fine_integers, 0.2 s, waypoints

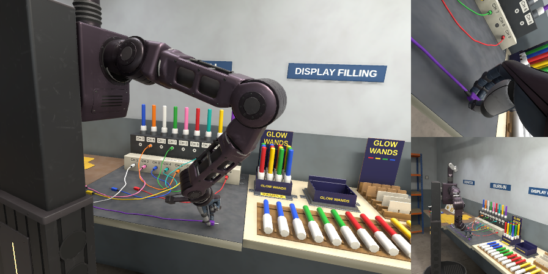R 204 -311 25, 14 -21 -97, 96 27 8, 7, tips 12 29 104, 21 48 105, 6 49 105, -8 34 50, -18 33 45. Base. Camera -379 -569 421, 88 43 -20, 45 -89 5
20368,-31066,2452,17579,23027,-1282,743,1220,2857,10433,2060,4825,10512,575,4894,10498,-806,3352,4964,-1771,3339,4466,0,0,0

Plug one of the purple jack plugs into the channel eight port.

21025,-30779,5440,15951,24102,-1178,0,1328,4076,10027,1923,4201,10296,527,4359,10268,-808,3455,4791,-1760,3412,4337,21,3,-7
